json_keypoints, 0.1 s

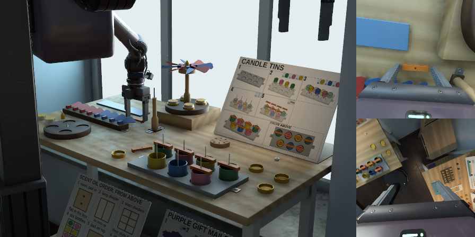R 393 -472 495, 0 0 -100, 0 -100 0, 110. L 465 522 22, 0 0 -100, 36 -93 0, 82. Base. Camera -364 -1319 665, 46 83 -31, 88 -48 0
{"right": {"points": [393.3, -471.8, 614.8, 393.0, -406.6, 494.8, 393.0, -536.6, 494.7]}, "left": {"points": [465.1, 522.4, 141.7, 483.1, 474.2, 21.9, 446.5, 569.8, 21.6]}, "base": [0.0, 0.0, 0.000]}

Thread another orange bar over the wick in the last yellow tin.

{"right": {"points": [393.2, -472.0, 614.8, 392.8, -406.7, 494.9, 392.8, -536.7, 494.6]}, "left": {"points": [464.6, 522.5, 136.9, 482.8, 474.4, 17.0, 446.3, 570.0, 16.7]}, "base": [0.3, -0.1, 0.000]}
